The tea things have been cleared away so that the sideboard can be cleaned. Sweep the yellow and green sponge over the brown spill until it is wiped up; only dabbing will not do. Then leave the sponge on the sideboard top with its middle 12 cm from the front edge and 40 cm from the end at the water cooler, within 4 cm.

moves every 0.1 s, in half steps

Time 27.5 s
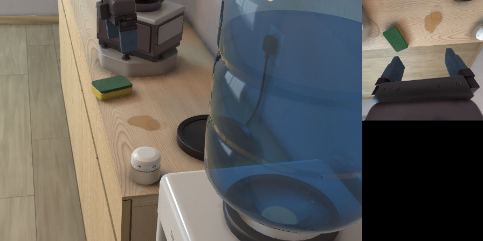C531 R477627540512599495540491409094e479524594

hold
R498506506502500496500
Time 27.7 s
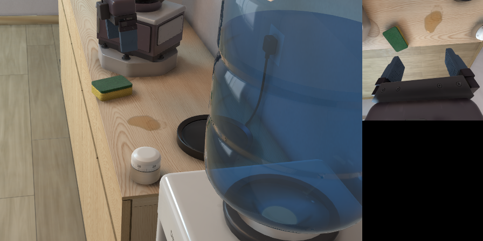C531 R477627540513599495540491409094e479524594

R494516512506498488500
R487526520513496480500
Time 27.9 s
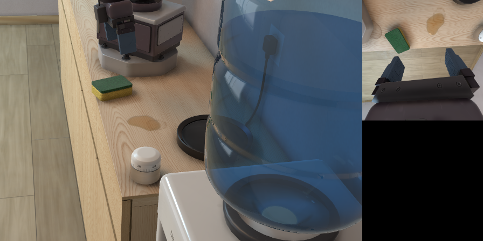C531 R476629542518598499540492409094e477525593

R483534527515496477500
R481540533517496473500
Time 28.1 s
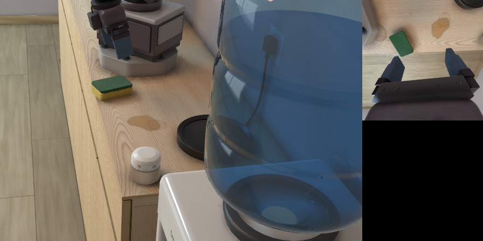C531 R474633546528596506541494409094e474527589

R479540533519496471500
R479540531517496471500
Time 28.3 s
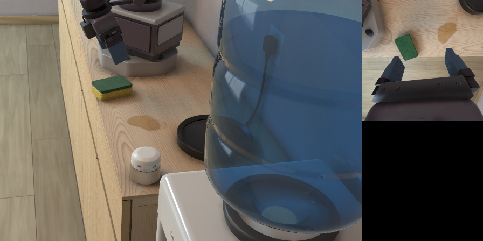C531 R471638549538591513542495409094e469530584

R479540533517496471500
R479540533519496471500
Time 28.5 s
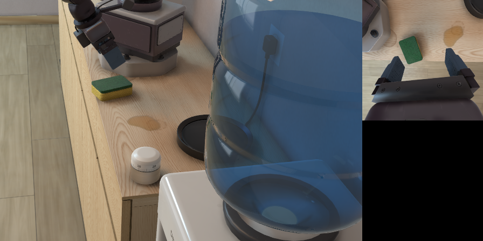C531 R469642553548585520543497410094e463535579

R479540533519496471500
R479538533517496471500
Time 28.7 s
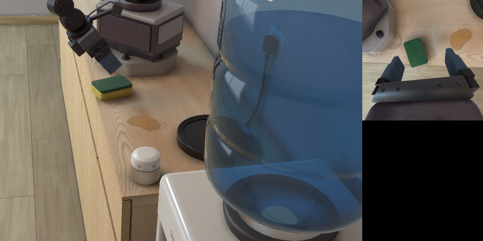C531 R467647557558577526544498410094e457540574

R479534531517496473500
R481530525515496479500
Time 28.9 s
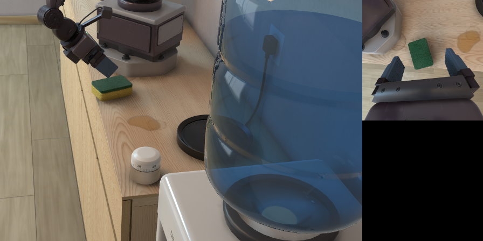C531 R464650560565569532545499411094e451547571

R487522518511498484500
R492512510506498490500
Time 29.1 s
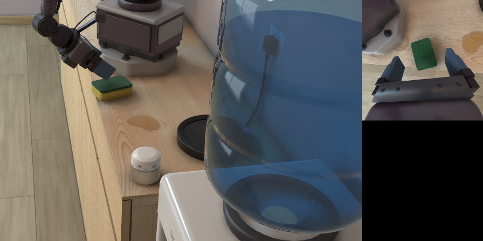C531 R463652562568564535546500411094e447551569

hold
hold
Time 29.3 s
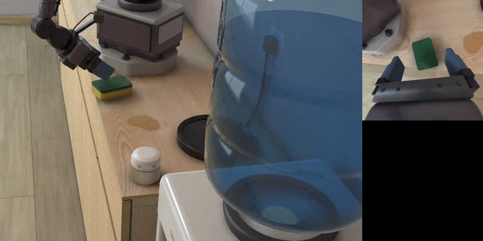C531 R463653562568564535546500411094e446552569

R502502502500500502494
R514518507
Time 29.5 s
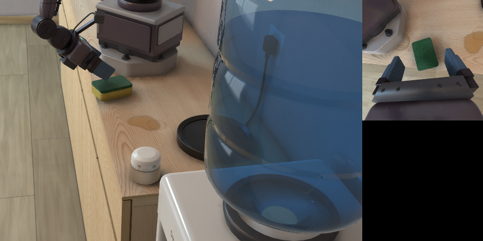C531 R463653562568564535546500411088e447552569

R526534513500500500494
R533548517
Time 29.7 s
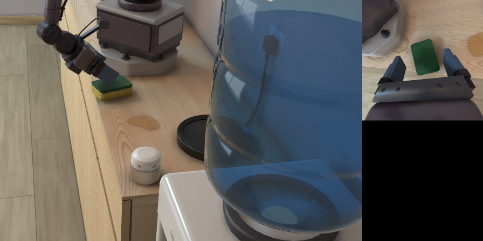C531 R467658564568564536546500411086e446555567

R535556517
R529548515
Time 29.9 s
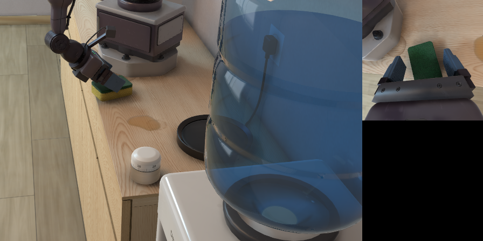C531 R471664566568564536546500411086e445559565

R520536511
R510518504
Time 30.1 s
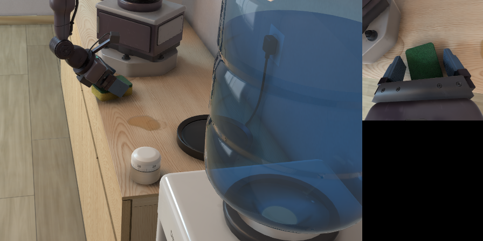C531 R472668567568564536546500411086e445562563

hold
R500500500
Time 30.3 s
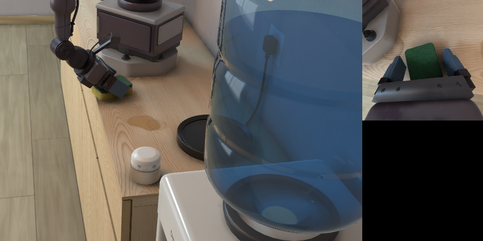C531 R472668567568564536546500411086e445563563

R500500500500500500470
hold
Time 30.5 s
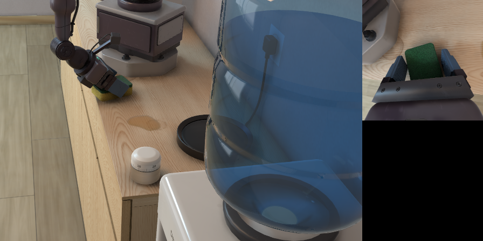C531 R472668567568564536546500411067e445563563

hold
R500500500500500500497
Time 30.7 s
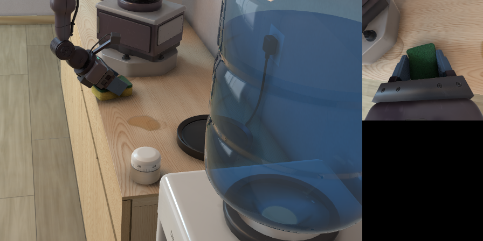C531 R472668567568564536546500411056e445563563

hold
hold
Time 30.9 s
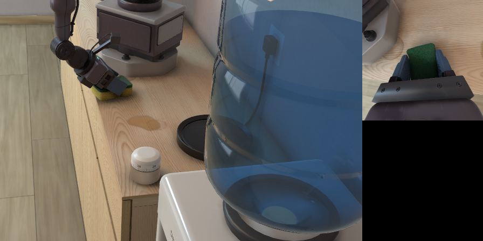C531 R472668567568564536546500411056e445563563

R500498500500502500494
R500486500
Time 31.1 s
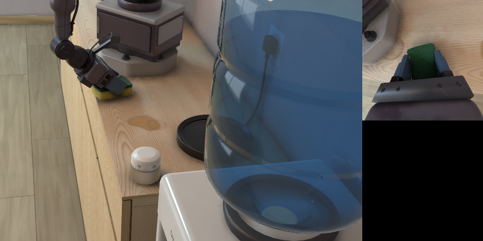C531 R472667567568564535546500411051e444562563

R500472500500500500495
R500468500
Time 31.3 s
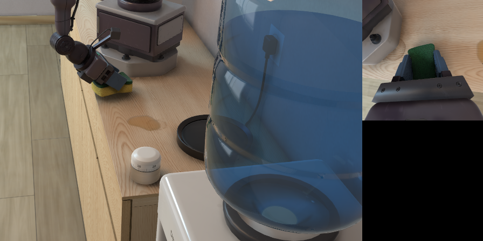C531 R472664567568564535546500411048e445560564

R500474500
R500484500
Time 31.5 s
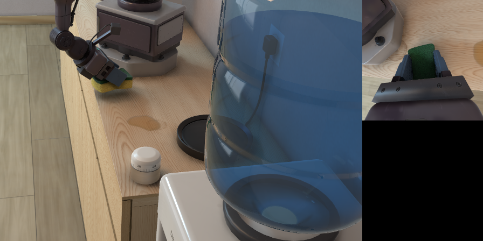C531 R472661567568564535546500411048e446557565

hold
R500500500
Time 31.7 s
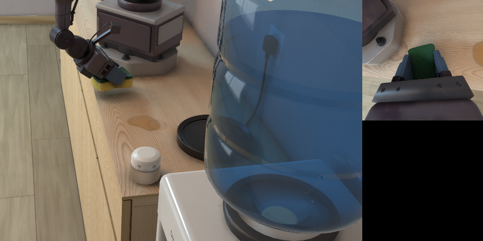C531 R472661567568564535546500411048e446556566

hold
R502500498
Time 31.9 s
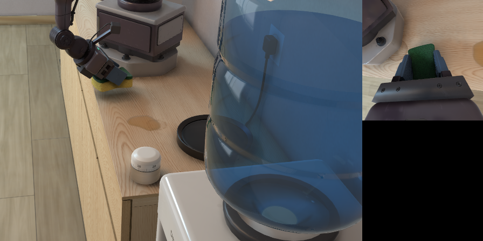C531 R472661567568564535546500411047e446556566

R508502488500508500500
R519504475500518500500
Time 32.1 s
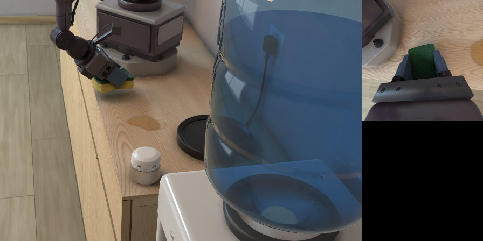C531 R474661565570564532542500409047e446557565

R529504463500526500500
R538506455500532500500
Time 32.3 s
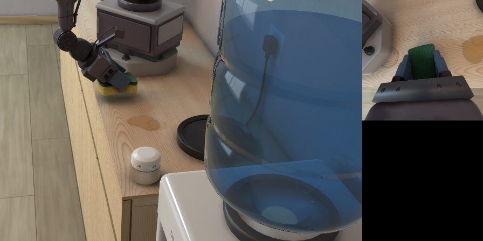C531 R478662560573564524532500405047e446557565

R540506451500536500500
R538508451500536500500
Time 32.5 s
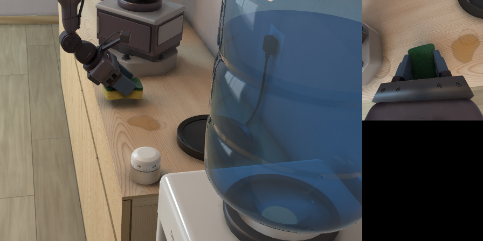C531 R482662555576564514518500402047e445558565

R536516455500528500500
R534526457500520500500
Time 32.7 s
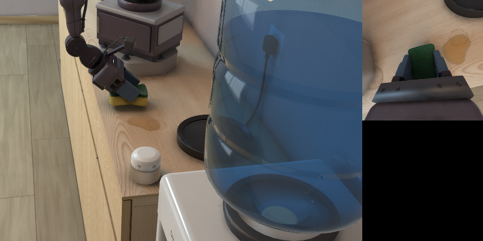C531 R486665550577564507509501400047e445560564

R528528457498510500500
R518524453
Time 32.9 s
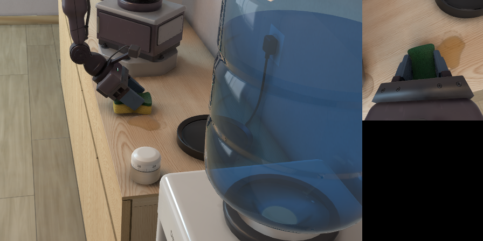C531 R489668545577564505506500400048e445563562

R510514442
R505506430
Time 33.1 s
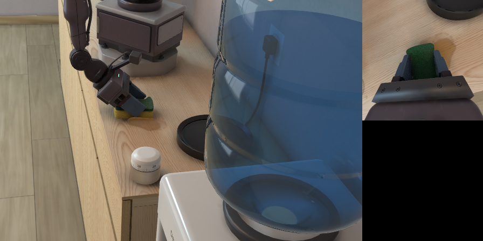C531 R490668539577564505506500400048e447565560

R503504422
R503504422
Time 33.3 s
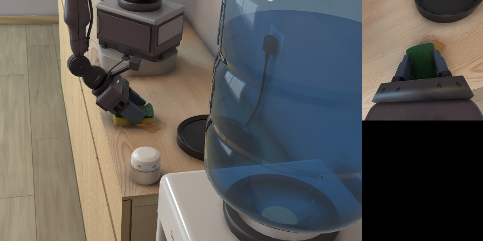C531 R490668530577564505506501400048e450567557

R503504422
R505504426
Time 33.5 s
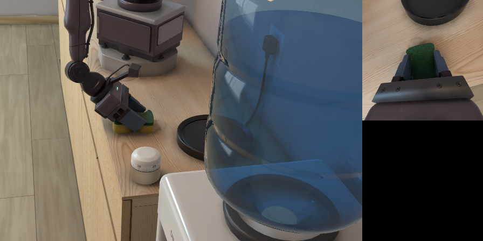C531 R491668522577564505506501400048e453570555

R518504445
R533504467
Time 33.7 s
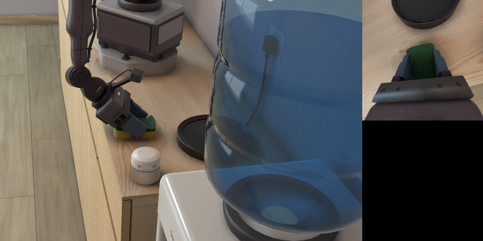C531 R493669517577564505506500400048e455573553

R546504492
R550502514
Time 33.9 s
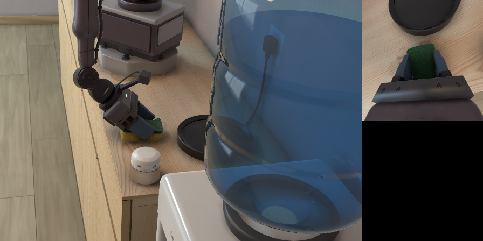C531 R498668516577564504506500400048e457573552

R534502543500500500500
R512504564
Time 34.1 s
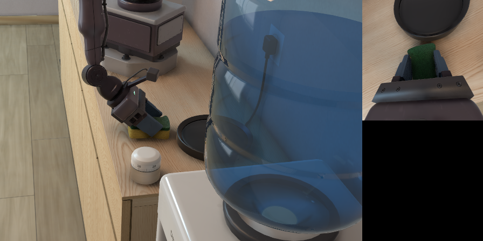C531 R501668522577564504505500400048e458571553

R499504576
R495504582
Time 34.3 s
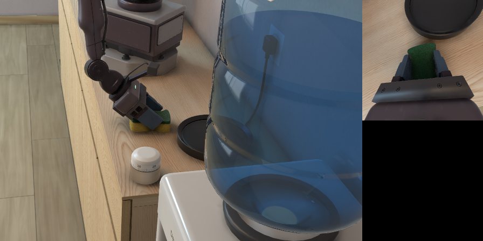C531 R501668529577564504505500400048e455569555

R495504584
R495504580e477486517
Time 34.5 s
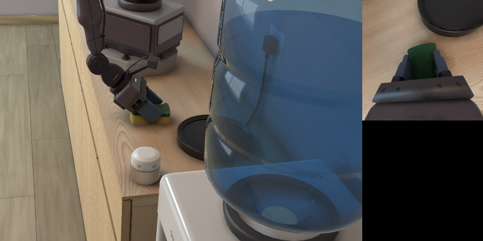C531 R500669538577564504505499400048e451567557

R495502568
R496502554
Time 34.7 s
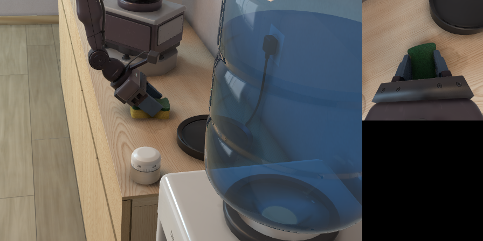C531 R500668544577564504505499400048e449565559

R497504532
R499504514
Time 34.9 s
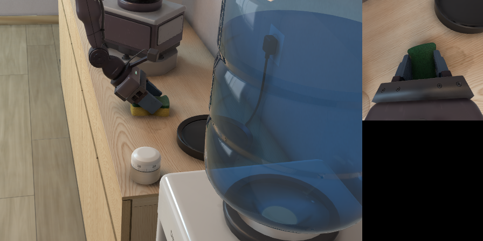C531 R500669546577564504505499400048e448565559

hold
hold
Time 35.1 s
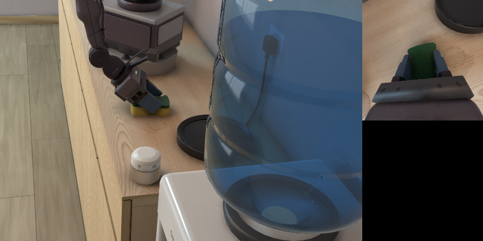C531 R500669546577564504505500400048e448565560

R495488514
R491476524
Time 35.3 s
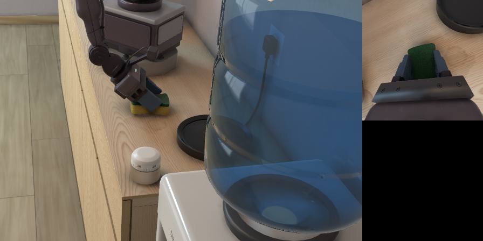C531 R499667548577564504506500400048e448564560

R483472535
R476476547
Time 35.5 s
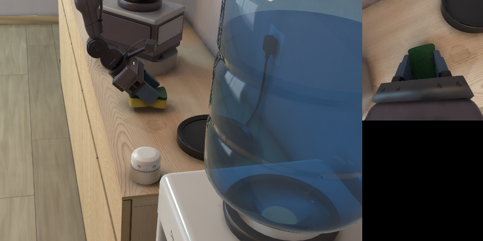C531 R497664552577564504506500400048e447561563

R476496551
R478516547
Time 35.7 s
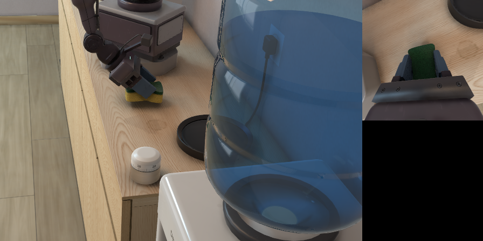C531 R494664558577564504506500400048e444559565

R485524535
R491522522
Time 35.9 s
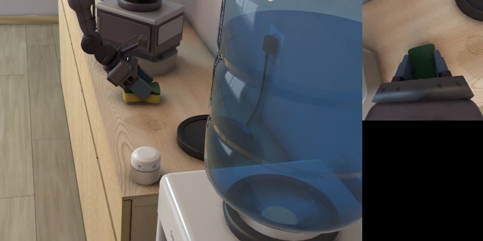C531 R493667561577564504506500400048e441562566

R496512510
R498504502
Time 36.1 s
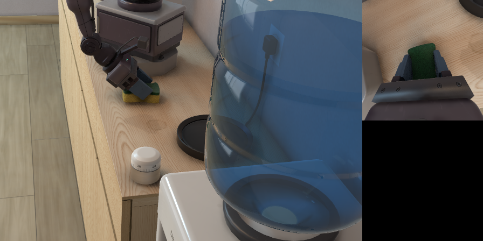C531 R493668562577564504506500400048e440563566

hold
hold
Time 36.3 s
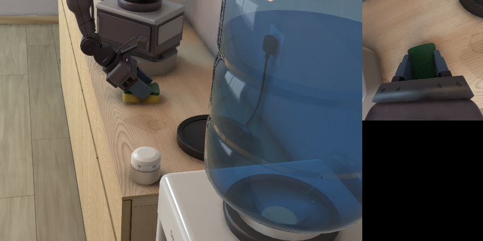C531 R493668562577564504506500400048e440563566

R500502500500500502528
hold
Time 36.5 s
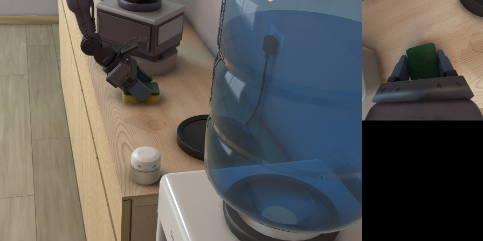C531 R492668562576564504506500400072e440563566

hold
hold
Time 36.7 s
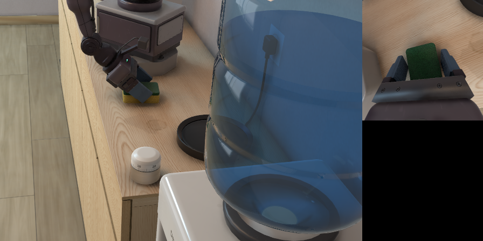C531 R492668562576564504506500400076e440563566

R500496500500500500509
R492482500
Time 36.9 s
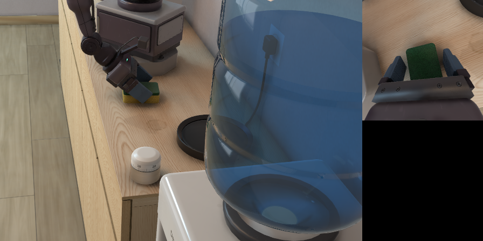C531 R492667562576564504506500400085e440563566

R484464499500500500508
R474446497
